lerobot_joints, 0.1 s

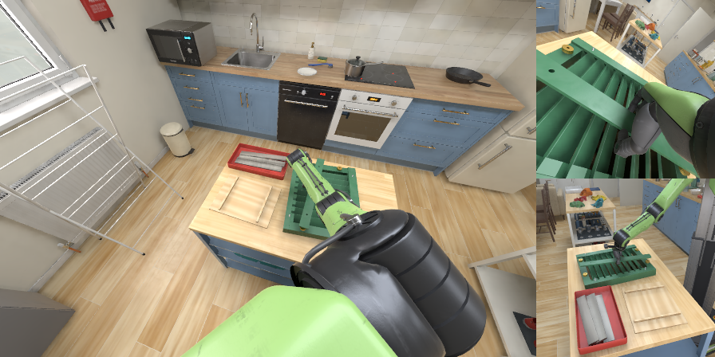R joints 21 31 58 -106 126, 391 -506 79, 1 0 -100, -81 -58 -1, 22, tips 17 21 106, 17 71 108, 6 46 63, -10 43 56. Torso joints 903. Base. Head -35 52. Camera 112 -43 802, 51 -35 -79, -57 -82 0
{"j1.pos": 21.0, "j2.pos": 30.9, "j3.pos": 58.0, "j4.pos": -105.7, "j5.pos": 126.4, "grip.pos": 23, "thumb_x.pos": 16.9, "thumb_y.pos": 21.4, "thumb_z.pos": 106.4, "index_x.pos": 16.8, "index_y.pos": 71.2, "index_z.pos": 107.8, "middle_x.pos": 6.3, "middle_y.pos": 45.5, "middle_z.pos": 63.1, "ring_x.pos": -10.2, "ring_y.pos": 42.7, "ring_z.pos": 56.1, "t1.pos": 903.4, "forward.pos": 0.0, "left.pos": 0.0, "turn_left.pos": 0.0, "pan.pos": -34.9, "tilt.pos": 51.9}

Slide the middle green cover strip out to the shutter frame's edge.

{"j1.pos": 21.1, "j2.pos": 30.8, "j3.pos": 58.0, "j4.pos": -105.8, "j5.pos": 126.4, "grip.pos": 7, "thumb_x.pos": 17.2, "thumb_y.pos": 26.8, "thumb_z.pos": 104.9, "index_x.pos": 17.8, "index_y.pos": 64.9, "index_z.pos": 105.6, "middle_x.pos": 6.4, "middle_y.pos": 44.7, "middle_z.pos": 63.6, "ring_x.pos": -10.2, "ring_y.pos": 42.8, "ring_z.pos": 56.1, "t1.pos": 903.4, "forward.pos": 0.0, "left.pos": 0.0, "turn_left.pos": 0.6, "pan.pos": -34.8, "tilt.pos": 51.9}
